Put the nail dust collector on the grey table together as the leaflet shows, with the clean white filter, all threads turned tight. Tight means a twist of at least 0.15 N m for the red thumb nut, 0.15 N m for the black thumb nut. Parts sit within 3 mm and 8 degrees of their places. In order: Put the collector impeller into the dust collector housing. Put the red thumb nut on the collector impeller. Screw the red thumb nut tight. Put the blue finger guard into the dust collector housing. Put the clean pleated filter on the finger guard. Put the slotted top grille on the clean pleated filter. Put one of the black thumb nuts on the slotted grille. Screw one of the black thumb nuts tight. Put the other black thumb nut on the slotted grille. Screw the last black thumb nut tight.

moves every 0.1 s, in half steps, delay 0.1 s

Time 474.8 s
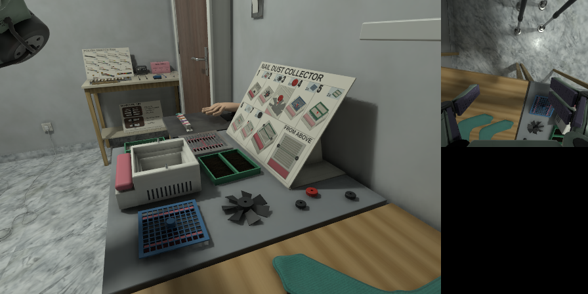C526 R442533278500600500449500586120e410496359

hold
B504498500
B513493500
B527487500
B539481500
B549476500
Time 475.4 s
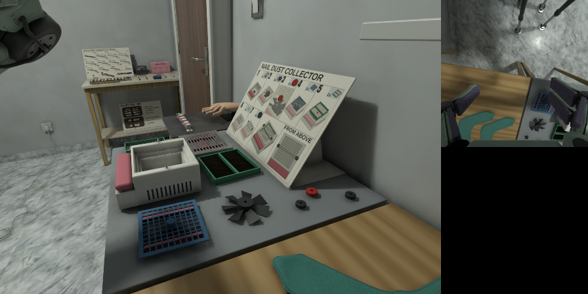C526 R453533279500600500449500586120e421496360

B554473500
B554473499
B552474499
B547477500
B538481500
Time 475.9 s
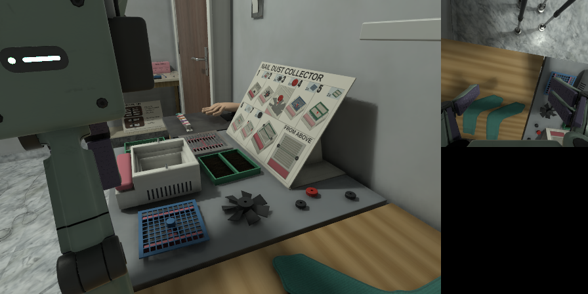C526 R484533281500600500449500586120e452496362

B526487500
B511494500
hold
hold
hold
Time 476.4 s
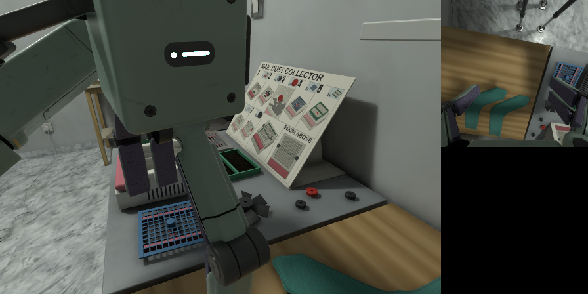C526 R491533281500600500449500586120e459496362

hold
hold
hold
R507514529500474500460
R514528560500448500460
R521542588500424500460
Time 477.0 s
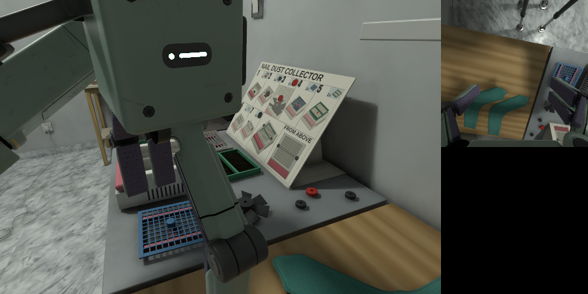C526 R492535285500600500439500579117e454497366

R525550603500410500460
R528556611500402500460
R527556615500400500460e428528537
R526554611502402499460e440532531
R528554611502400499466
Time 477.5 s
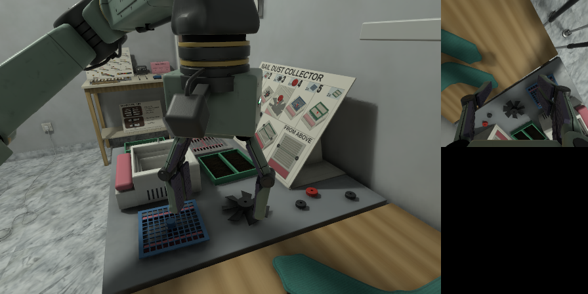C526 R499549313499600499400499508075e434502377

R528554613502400499500
R526554611502402499500
R527556615502400499500e470532518
R528556611501402497500e481542519
R525558603501410497500e485528511
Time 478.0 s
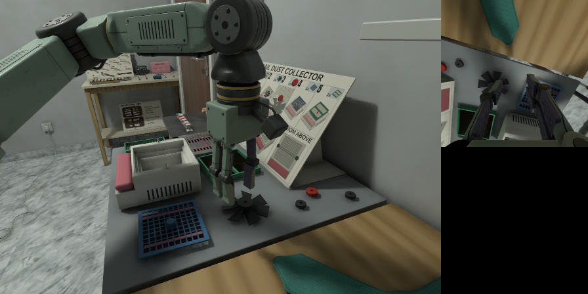C526 R506563342499600499433499426046e424508381

R521556590502422499500e494520506
R515546554502452499500e499516504
R509538522502478499500
R503522503
hold
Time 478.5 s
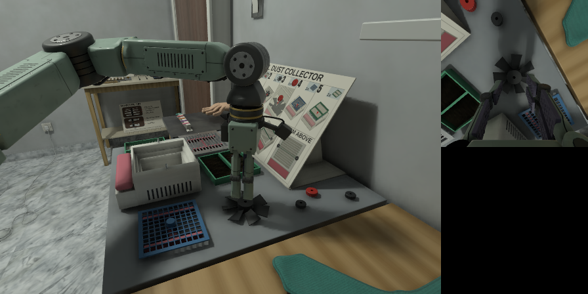C526 R510576358499600499476499403046e423512382

hold
hold
hold
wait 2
R503518501
R504536501
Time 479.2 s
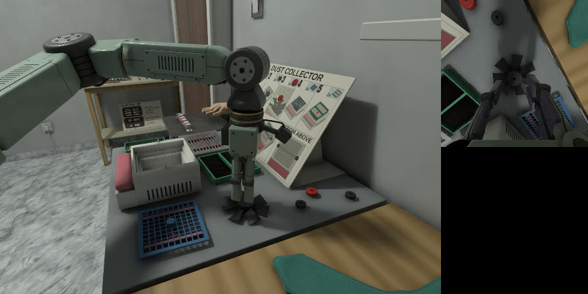C526 R510577358500600500475500403046e424513382

R504540499
R502530499
R500516500
R500506500
hold
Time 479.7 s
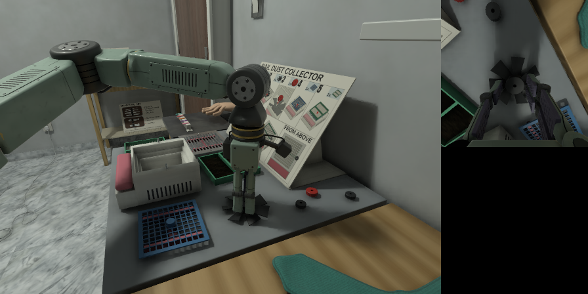C526 R511584358500600500475500403046e425516383

R500500500502500499476
hold
hold
hold
hold
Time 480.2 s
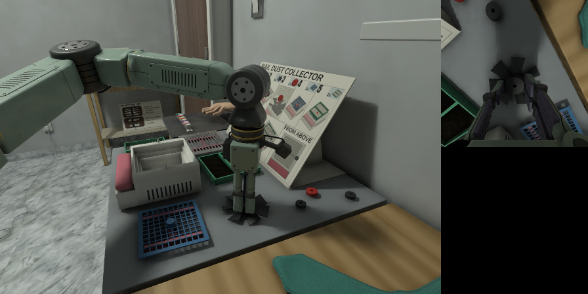C526 R511584358500600501475501403035e425516383

hold
hold
hold
hold
hold
R500468500
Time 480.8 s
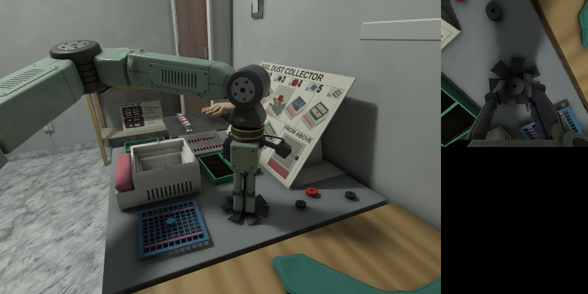C526 R511584358500600501475501403034e425516383

R498434501
R491410505
R481406512
R463418522
R445436534498498501500
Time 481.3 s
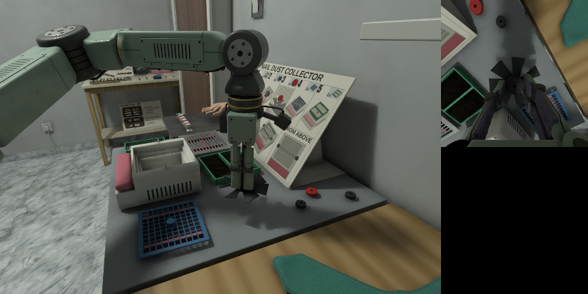C526 R508565360500600501475501403034e419506381

R422456547
R408472554
R397482559501498502500
R395486561
R394486564
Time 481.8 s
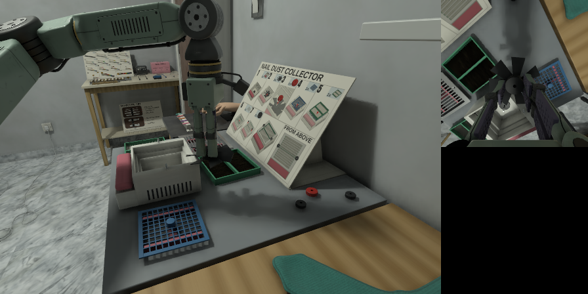C526 R483555375500600500477501403034e393506378

R394488562
R406496554
R419504548501498502500
R451516530
R479524513
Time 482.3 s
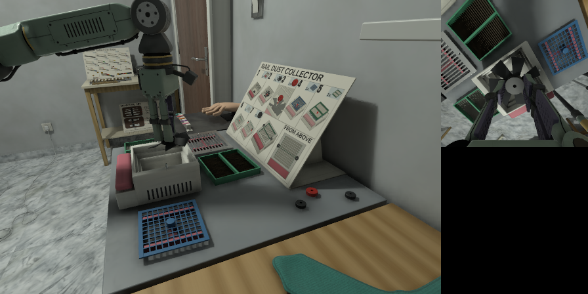C526 R462554387500600500478500403034e373510372

R497518503
hold
hold
hold
hold
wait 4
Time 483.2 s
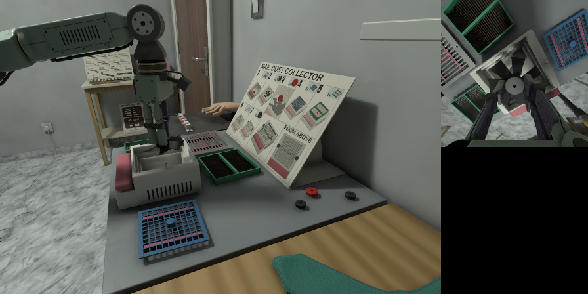C526 R461557388500600501478500403034e373511373

R495518497
R492540496500498500500
R493558498
R497560499
R500548500
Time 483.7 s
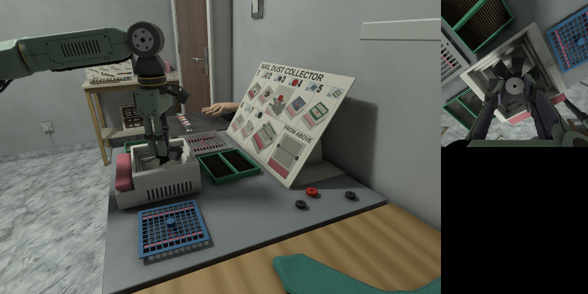C526 R460569388499600500479500402034e371516373

R500532500
hold
R500504500
R500500500
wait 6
R500502500
R500504500
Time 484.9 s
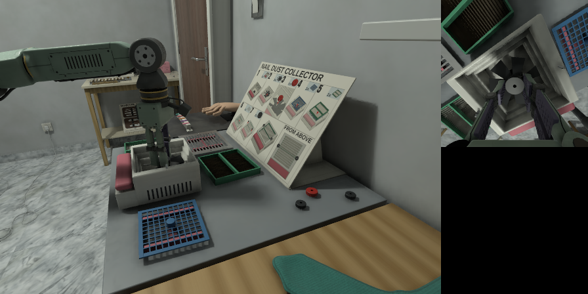C526 R460572388500600501479500402034e371518373

R500504500
hold
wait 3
R499502498
hold
R498500501
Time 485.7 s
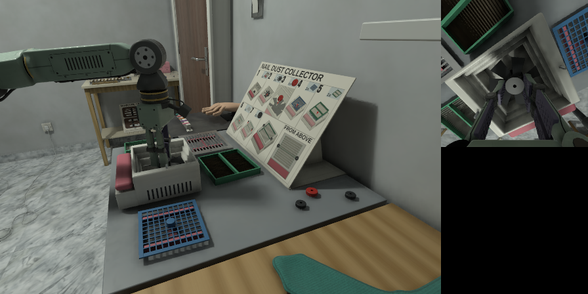C526 R460573387500600501479500402034e371518373

hold
hold
R500508500
R500516500
R502520499
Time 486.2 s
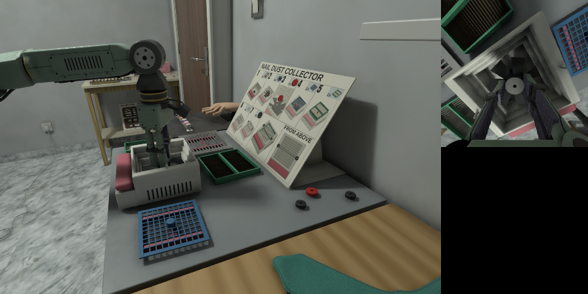C526 R459574388500600500479500402034e370519373

R502516499
hold
R500502500
hold
hold
R500510500
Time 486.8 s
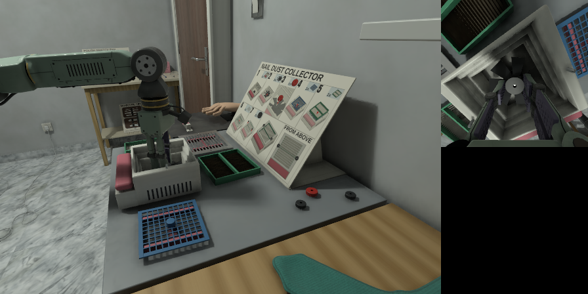C526 R460577388500600501479500402034e370520374

R500518500
R500520500
R500516500
R500510500
R500504500
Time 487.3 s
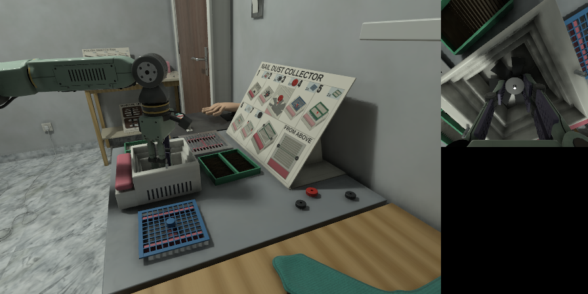C526 R459581388500600501479500402034e370522374

hold
hold
R500502500500500500510
hold
hold
hold
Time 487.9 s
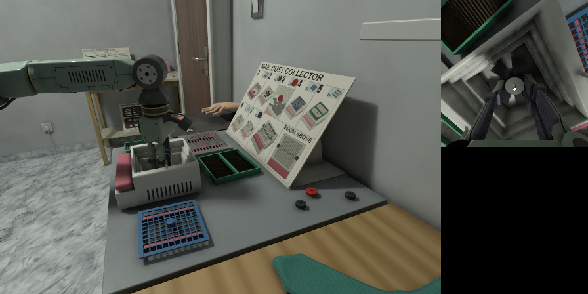C526 R459581388500600501479501402044e370522374

hold
hold
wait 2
R500466500
R502434499500498500500
R510412497500492500500
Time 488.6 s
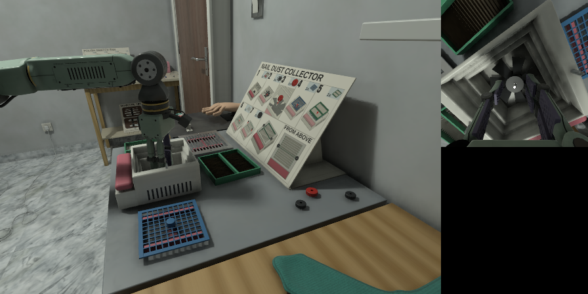C526 R460574388500600501479501402044e370519373

R523412493500484500492
R543430489502470499500
R564456482502454499500
R587484475502438499500
R604506472504428499500
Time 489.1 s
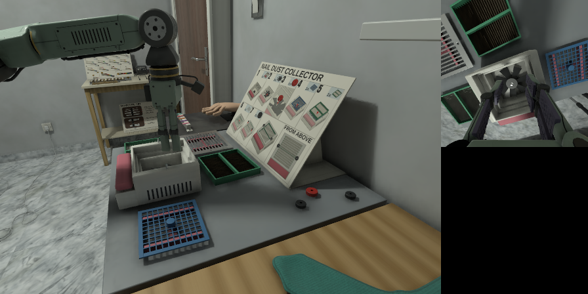C526 R476559383499600502519502402040e384506376

R612518470505422496500e607496530
R620522467505418496500e616510529
R620526467505418496500e619502518
R620524467505416496500e623514512
R620524467506416494500e621520505
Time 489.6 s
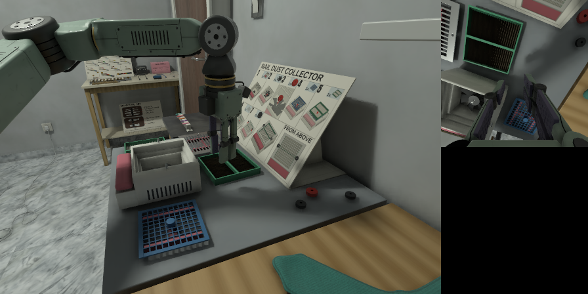C526 R504564375498600506576505435036e415506381

R620526467506416492500e619510493
R618524468506418494500e617502481
R620524467506418494500e623504471
R616524470506420492500
R611522478506428492500
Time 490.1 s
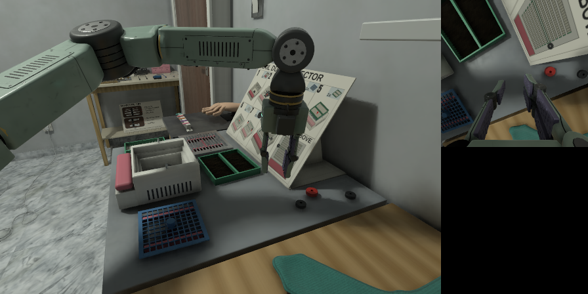C526 R535571366497600509600502505036e447508375

R594520498505454494500
R574520517503480497500
R546526526
R521528521
R507520515
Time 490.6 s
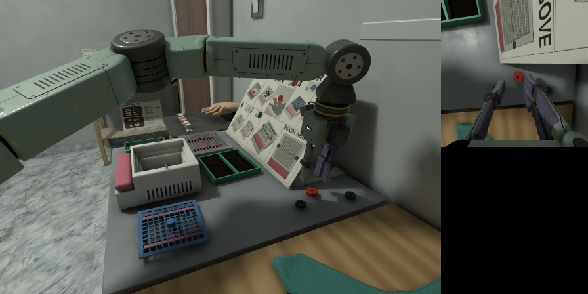C526 R552577368497599510596500527036e463513368

hold
hold
hold
hold
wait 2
R503516501
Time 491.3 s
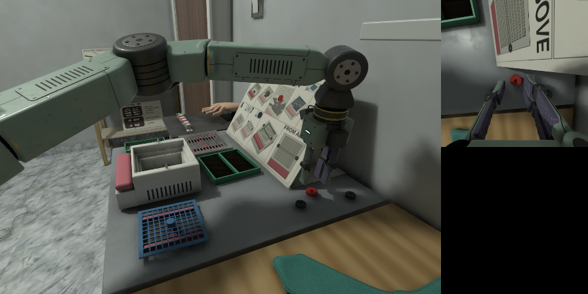C526 R552578369497599510596500527036e463514368

R503532503
R503536501
R501530502
R500524500
R500518500
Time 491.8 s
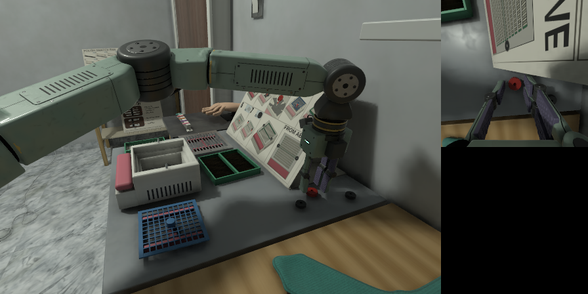C526 R552585370497599510596500527036e464517368

R500510500500498500500
hold
hold
R500500500500500500476
hold
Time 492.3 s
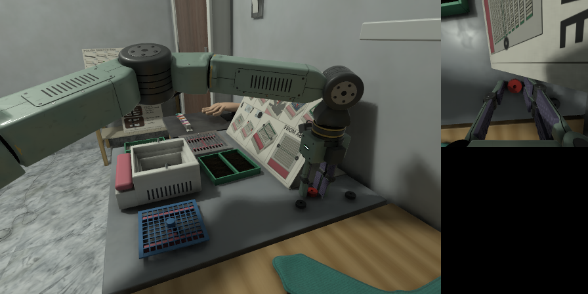C526 R552587370497599510596500528035e464518368

hold
hold
hold
hold
hold
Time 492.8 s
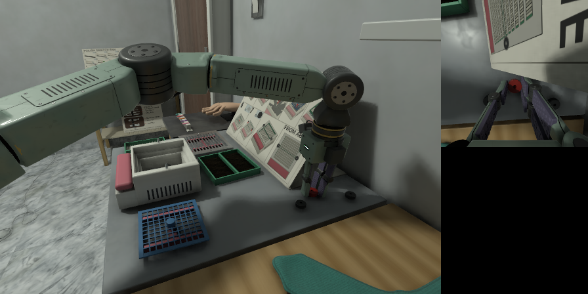C526 R552587370497599510596500528024e464518368

hold
hold
hold
R495470491
R486444481
R466434477
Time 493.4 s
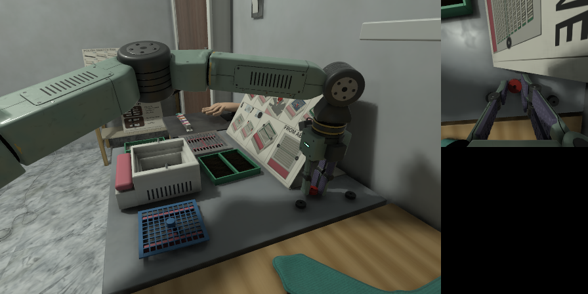C526 R551581368498599511596499528024e463515369

R444444480498498501500
R419458496498492501500
R399466512498484501500
R384472525499480503500e395490539
R380474531499478503500e390502536
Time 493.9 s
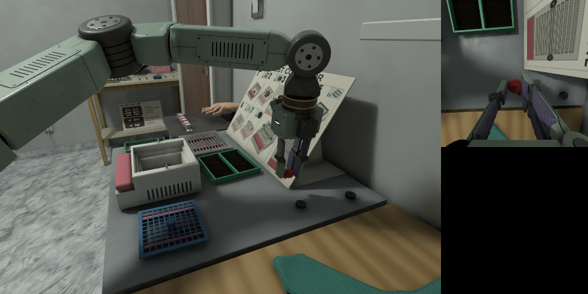C526 R529569368497599511593499536024e441506376

R378476533499478503500e384494525
R378476533499478503500e385482513
R376474534499476503500e382480503
R376474532499476503500e382488497
R380476531499478503500e387516499
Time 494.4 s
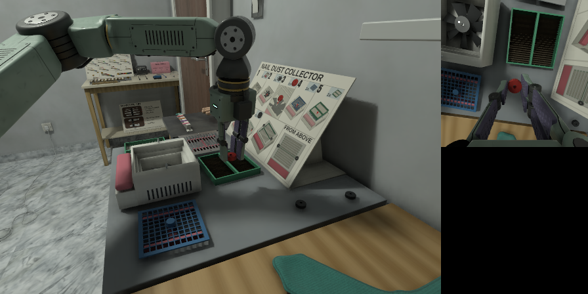C526 R497563377495599510584499555024e410503379

R380476533498478501500e386518491
R380478533498476501500e389510480
R384484532499478503500
R401506526499482503500
R423530522499486503500
